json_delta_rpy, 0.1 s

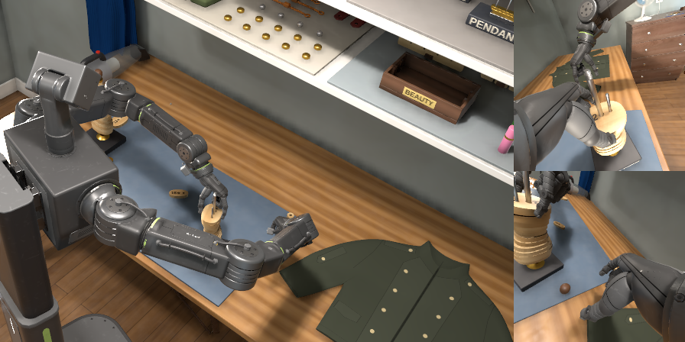R 539 -299 173, -19 15 -97, 62 78 0, 45, tips 13 0 105, 13 78 106, 6 36 62, -8 34 55, -18 33 50. L 426 -141 214, -38 -29 -88, -61 79 0, 37, tips 12 -6 104, 13 -72 106, 5 -38 52, -9 -36 47, -18 -35 43. Base. Camera -374 -1066 1596, 52 50 -70, 76 -64 11

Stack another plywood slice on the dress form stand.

{"left": {"position": {"x": 0.0, "y": -0.3, "z": -0.1}, "grip": 0.47, "thumb": {"thumb_x": 0.0, "thumb_y": 1.1, "thumb_z": 0.0}, "index": {"index_x": 0.1, "index_y": -1.0, "index_z": 0.0}}}
